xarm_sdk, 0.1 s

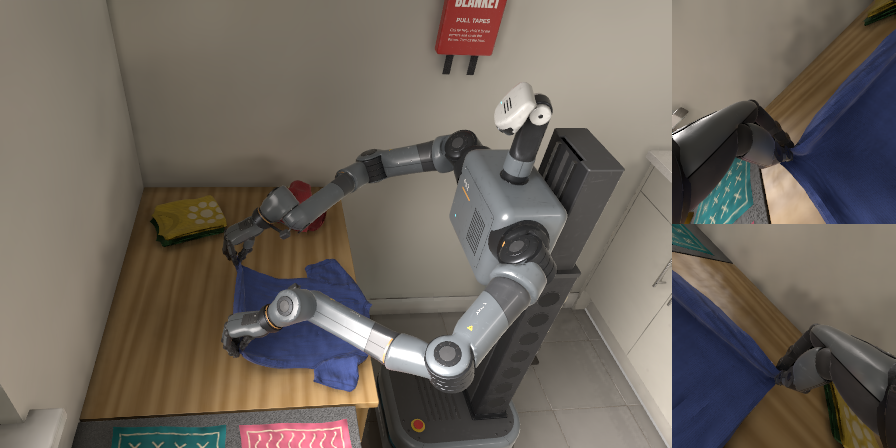R 728 -119 93, 14 1 -99, 97 19 14, 0, tips 16 41 124, 24 50 125, 6 52 126, -13 48 121. L 716 174 91, 15 0 -99, -97 18 -15, 0, tips 15 -40 124, 24 -53 126, 6 -53 125, -13 -47 121. Base. Camera 659 967 1156, -14 -75 -65, -99 12 8
right.set_servo_cartesian([728.1, -118.5, 92.7, 171.8, 1.2, 101.2])
right.set_gripper_position(0)
right.move_thumb(15.7, 40.6, 124.0)
right.move_index(23.8, 50.4, 124.8)
right.move_middle(5.6, 52.2, 126.5)
right.move_ring(-12.6, 47.6, 121.1)
left.set_servo_cartesian([716.4, 174.1, 90.9, -171.5, 1.4, -100.4])
left.set_gripper_position(0)
left.move_thumb(15.3, -40.4, 124.3)
left.move_index(24.0, -52.9, 125.6)
left.move_middle(5.6, -53.0, 125.4)
left.move_ring(-12.6, -47.5, 120.7)
base.move(0.0, 0.0, 0.0)

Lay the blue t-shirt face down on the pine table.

right.set_servo_cartesian([739.7, -116.3, 74.4, 173.3, 0.6, 100.7])
right.move_thumb(22.3, 75.9, 105.9)
right.move_index(21.8, 30.9, 115.1)
right.move_middle(5.6, 37.1, 118.2)
right.move_ring(-13.1, 48.2, 121.1)
left.set_servo_cartesian([725.7, 176.4, 72.6, -173.3, 1.0, -99.9])
left.move_thumb(22.2, -76.5, 105.9)
left.move_index(22.0, -31.3, 115.4)
left.move_middle(5.6, -41.6, 119.4)
left.move_ring(-12.2, -47.4, 120.7)
